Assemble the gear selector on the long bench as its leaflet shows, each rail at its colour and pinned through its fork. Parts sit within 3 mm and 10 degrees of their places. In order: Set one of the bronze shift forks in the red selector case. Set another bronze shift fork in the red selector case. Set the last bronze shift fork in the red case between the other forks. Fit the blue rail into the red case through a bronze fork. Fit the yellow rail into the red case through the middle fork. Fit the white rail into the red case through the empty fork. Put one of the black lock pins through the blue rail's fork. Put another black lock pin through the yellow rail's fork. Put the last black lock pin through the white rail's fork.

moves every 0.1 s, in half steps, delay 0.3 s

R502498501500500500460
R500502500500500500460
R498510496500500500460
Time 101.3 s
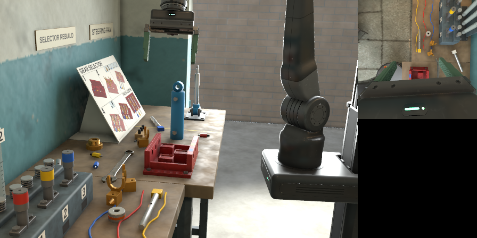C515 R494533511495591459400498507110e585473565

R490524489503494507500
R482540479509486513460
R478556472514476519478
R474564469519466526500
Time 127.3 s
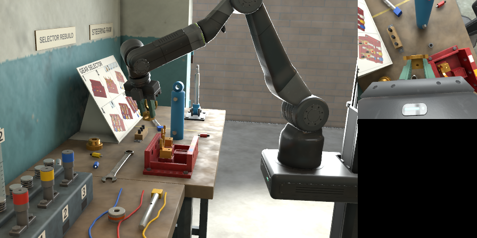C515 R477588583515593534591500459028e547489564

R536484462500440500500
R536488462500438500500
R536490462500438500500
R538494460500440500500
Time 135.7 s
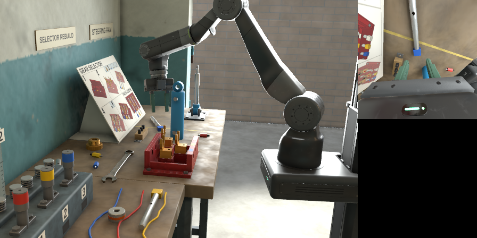C515 R485602641507597475596500527044e544496607

hold
hold
hold
hold
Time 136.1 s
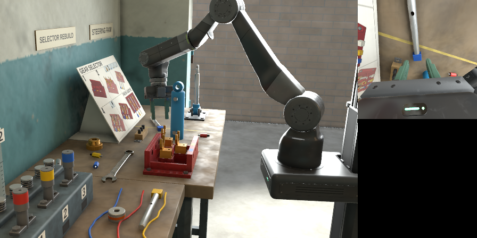C515 R485607641507597475596500526044e542498608

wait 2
R503510495
R504524493
R504536490
R504540490
R503532492
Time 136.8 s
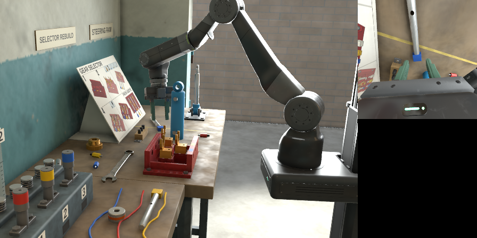C515 R485609640507597475596500527044e542498608

R502518497
hold
R501500498
R501498498502500501460
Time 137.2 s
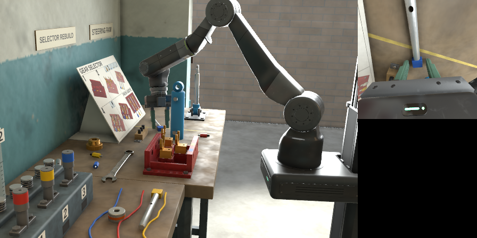C515 R485616639507597475596500527044e539501608

R501500498500500500460
R502498497500500500460
hold
R503498499500500500473
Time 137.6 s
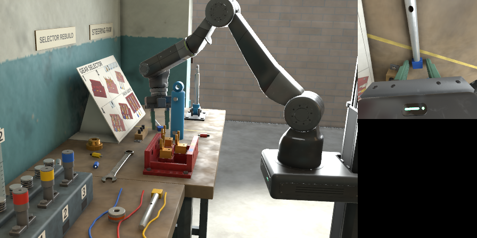C515 R485617639507597476596500527044e538501608

hold
hold
R501498498
hold
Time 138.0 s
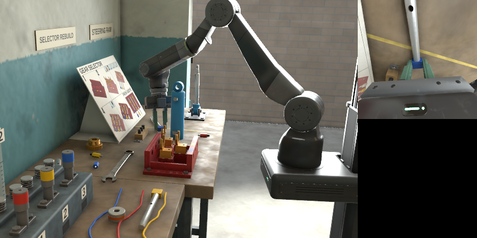C515 R486617639507597475596500527025e538501609

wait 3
R501490498
R501480498
R503464499
R503448499
R501420498502498501500
R503398495502494501500
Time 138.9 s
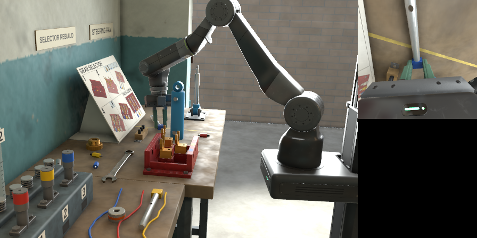C515 R486615639507596475596500527025e539501608

R507384493502488501500
R509380489502484501500
R512380484500482500500
R518380479500480500500
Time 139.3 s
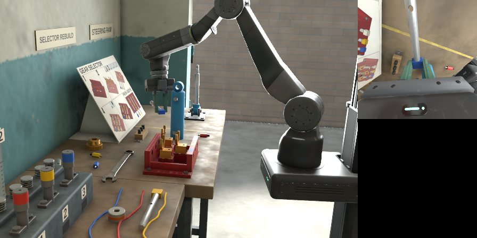C515 R486596638508597475596500529025e546494605

R527384470502480501500
R533390459502478501500
R544402445500478500500
R555418433501480498500
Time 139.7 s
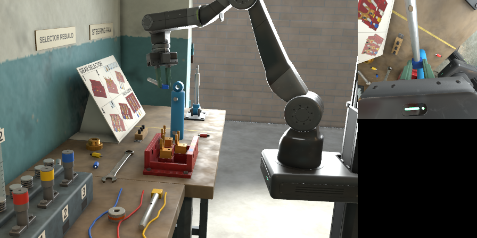C515 R489570634511597476590500543025e555486599

R565448421500480500500
R573476412500480500500
R576498406500480500500
R576510406502480501500
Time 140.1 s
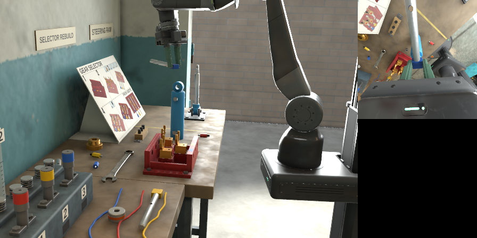C515 R500551622515597479582500557025e569478590

R578516408502480501500
R578516408500480500500
R575516408500480500500
R575516408500480500500
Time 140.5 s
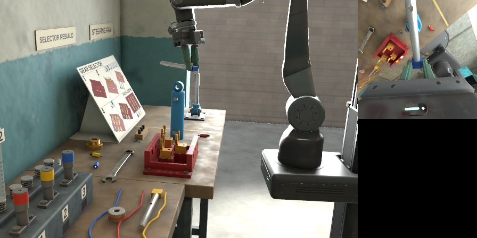C515 R516551601518597482572500569025e587472580

R578516408500480500500
R575518408499480502500
R575518408499480502500
R575516408500480500500
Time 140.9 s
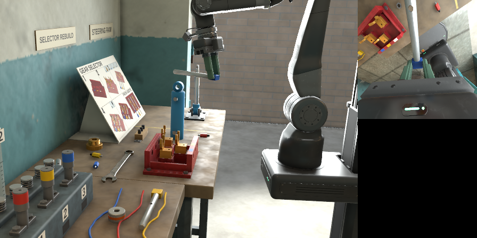C515 R533555581521597485561499579025e606470576

R575516408500480500500
R574518407499480502500
R569526407497480501500
R563536409498480499500
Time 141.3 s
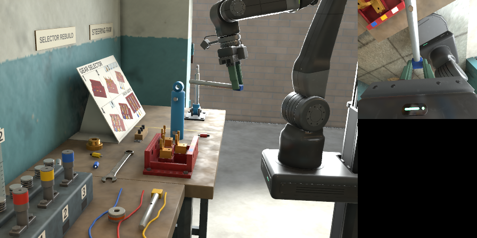C515 R550559561523597489547499588025e622471581

R549556415500480500500
R533576422499482502500
R510596440497482501500
R489608457500484500500
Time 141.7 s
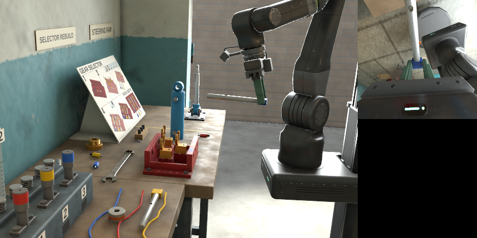C515 R565566541525597492532499595025e624473590

R471610474500488500500
R462604490499492502500
R463582498500496504500
R472556503
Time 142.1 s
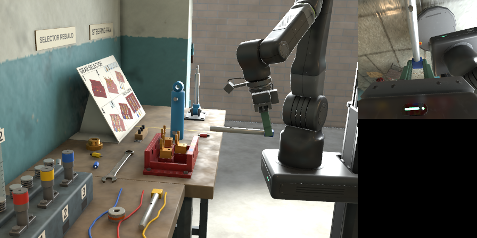C515 R566588529526596496519499598025e608470578

R482534505501500503500
R489518502
R494506501
hold
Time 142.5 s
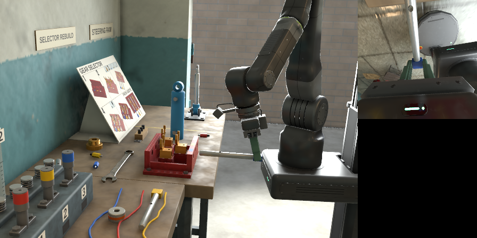C515 R560605528526597496516500599025e593472560

hold
hold
R499498502
R498500503
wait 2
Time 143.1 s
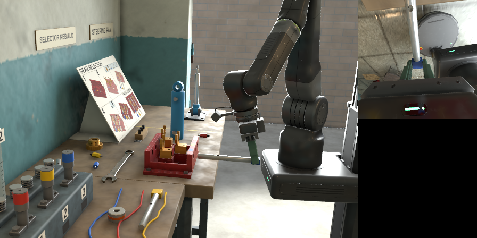C515 R559606528526597496516500599025e590473558

hold
R495498504
R490498505
R485498505
R482496503501498503500
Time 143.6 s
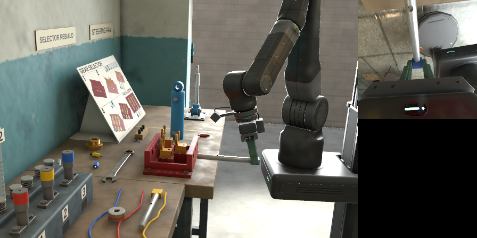C515 R558607529526597496516500599025e590473558

R476496504
R470498507
R456498510
R443498511
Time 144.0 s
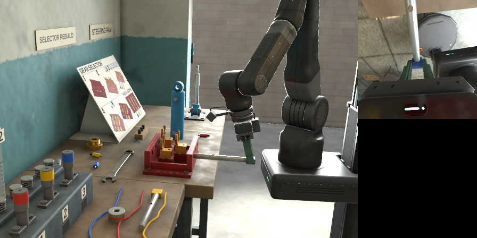C515 R555606529525597497515500599026e588474557

R439498511
R436498511
R436498511
R439498511
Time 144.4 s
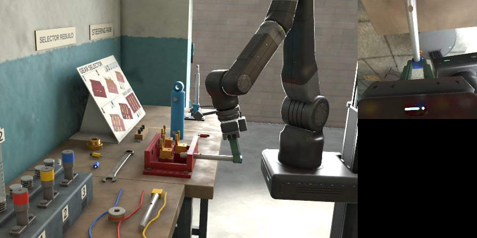C515 R544606531525597496515500599026e582475555

R446496510
R452498508
R464498508
R475498505
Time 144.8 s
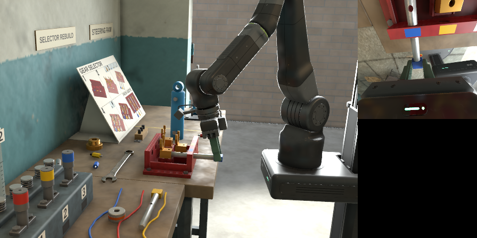C515 R530606533525597496515500599026e573478554

R483496504
R489496502
hold
hold
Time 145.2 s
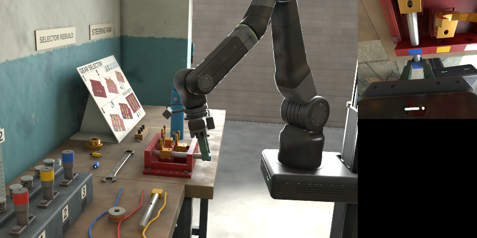C515 R523607535525597496515500599025e568480553

R502498501
hold
hold
hold
R502498501500500500512
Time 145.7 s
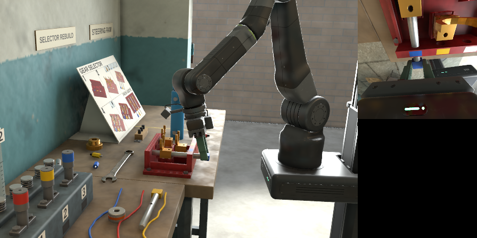C515 R522607535525597496515500599025e567480553

hold
hold
hold
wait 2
R502498501
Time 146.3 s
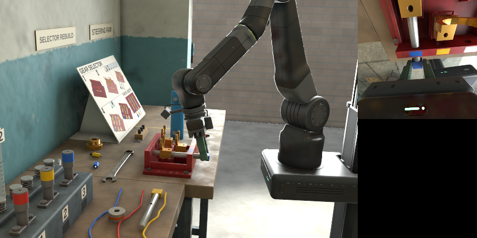C515 R522607535525597496515500599037e567481553

R503492502
R506486502
R509478501
R509466501
R504454500
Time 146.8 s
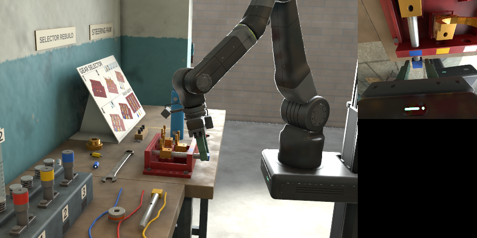C515 R522606535525597497515500599037e568480553

R499446502
R496442502
R493446503
R496460502
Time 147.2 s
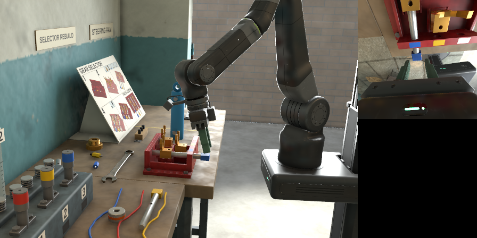C515 R524599534525597496515500599037e573478556

R497476501
R499490502
hold
hold
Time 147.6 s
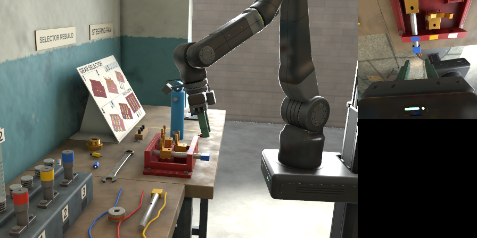C515 R522588535525597496515500599037e579475560

hold
B500504500
B501511500
B502521500
B502531500
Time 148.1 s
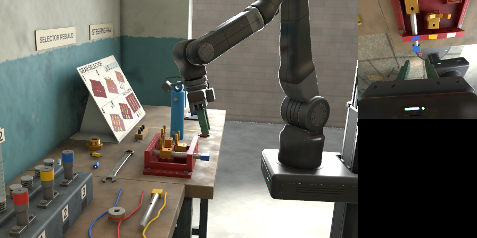C515 R522586535525597497515500599037e579475560

B502540500
B503547500
B504553500
B504558501
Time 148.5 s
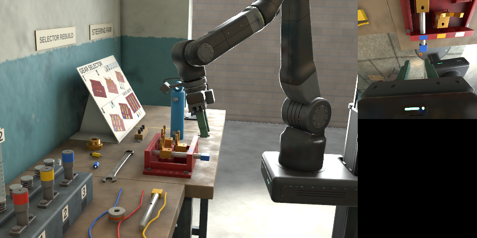C515 R521586527525597496515500599037e578475552

B504563501
B505566500
B505567500
B505567500
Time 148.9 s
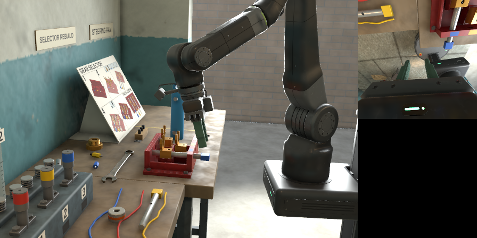C515 R518587504525597496515500599037e575475529

R502498501 B504566500
B504564500
B504560501
B504554500
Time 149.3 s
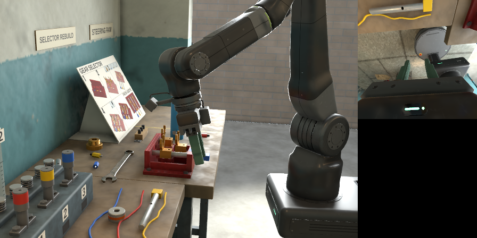C515 R514587474525597497515500599037e571475499

B503547500
B503540500
B502533500
B502524500
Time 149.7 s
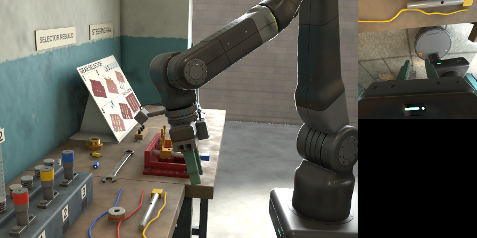C515 R511587447525597497515499599037e567475472

B501514500
hold
hold
hold
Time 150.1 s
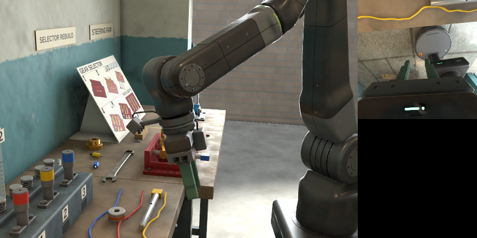C515 R509586432525597497515499599037e566475458

hold
hold
hold
R501500503500500500506
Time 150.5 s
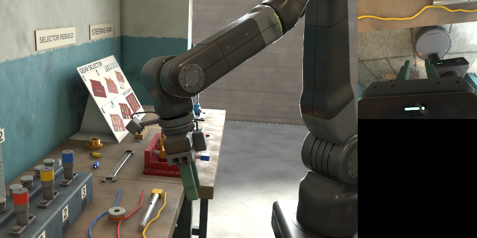C515 R509586431525597496515500599037e565475457

R496500510
R491502518500504500500
R481506538499518502500
R472512555498532506500
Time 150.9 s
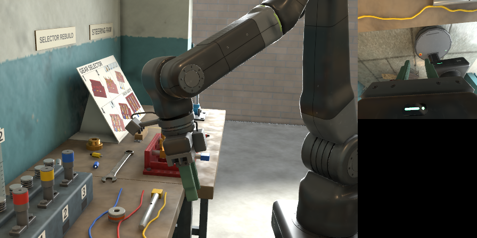C515 R508587431525597497515499599039e565475456

R467514567498546506500
R466514571498556506500
R467514574497560505500
R469514575493560503500
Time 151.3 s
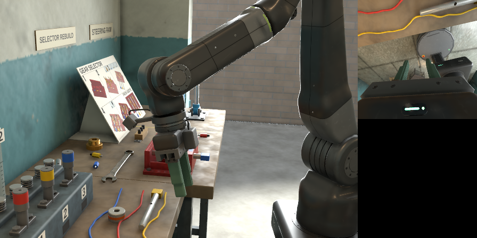C515 R503589441522597492532501595043e563475459

R470514576492560502500
R474516578493560500500
R478516579492560497500
R481514578489558495500
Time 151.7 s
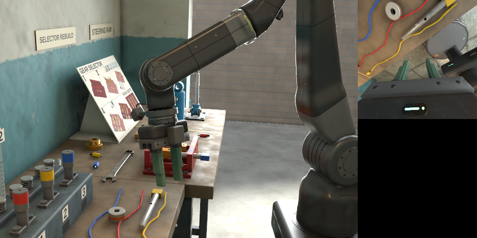C515 R496592457513597479571506570043e560476466

R483514579487558494500
R487516580487558494500
R492518580487556491500
R496520576485552490500
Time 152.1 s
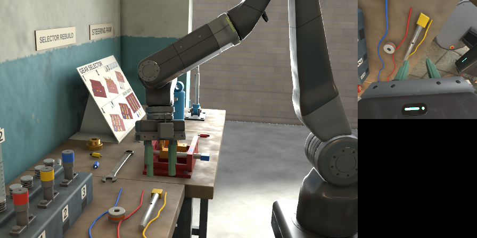C515 R491595474503595468595507531043e556477473

R498530556488536492500
R500540533493520496500
R500534512
R502520501
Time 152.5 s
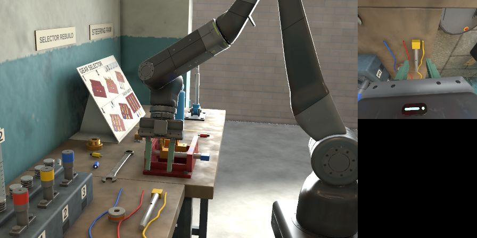C515 R489600492494590458599502490043e551480484

R502508497
hold
hold
hold
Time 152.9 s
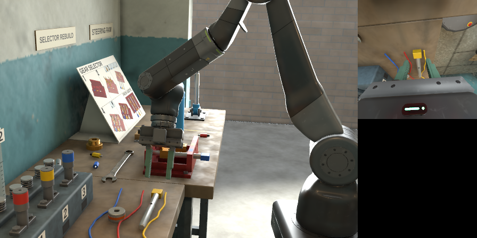C515 R488607494493590456599500484043e545483488

hold
hold
R502498497
hold
R503498499
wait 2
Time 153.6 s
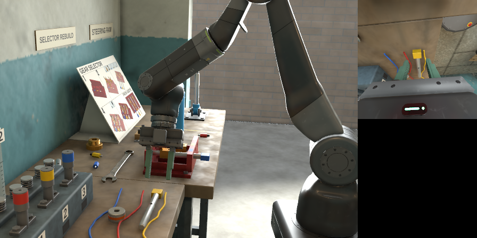C515 R488607494493590457599500485043e545483488

R500510496
R500524493
R499536490
R500540488
R501532491
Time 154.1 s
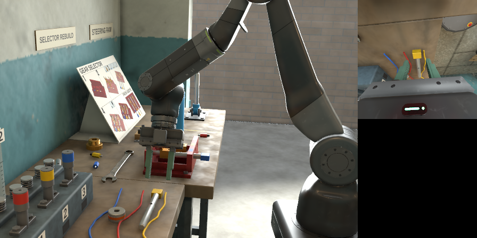C515 R489607494493590457599500485043e544483488

R502518494
R502506497
hold
hold
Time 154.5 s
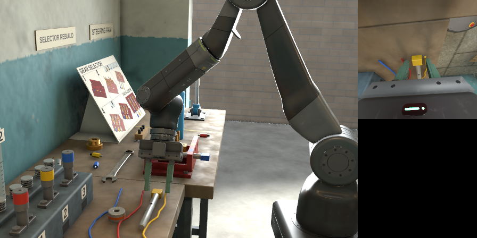C515 R488615492493590457599500485043e539486489

R501500498500502500460
R501500498500500500460
R503498499500500500460
hold
